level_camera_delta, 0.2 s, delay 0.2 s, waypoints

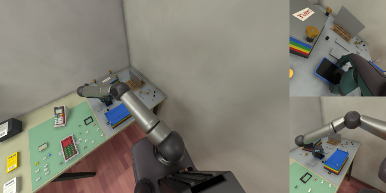R -343 725 513, 0 100 0, 84 0 55, 58, tips 15 11 124, 24 84 126, 6 83 125, -10 40 65, -21 40 58. Base. Camera 1598, 0 80 61, 100 0 0

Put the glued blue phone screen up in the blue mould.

R500484500500499501485t501521497i499489499m500488498r500500496l501500497 B500500500
